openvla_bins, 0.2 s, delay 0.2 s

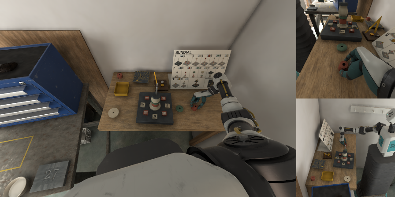R 346 57 750, -18 88 45, -93 -30 21, 19, tips 15 22 124, 16 69 125, 6 44 74, -10 40 66, -21 39 60. Base. Camera 679, 0 -57 -82

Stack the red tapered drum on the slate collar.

127 121 119 128 128 128 5 128 128 128 128 127 128 128 128 127 128 128 127 129 128 127 128 128 128
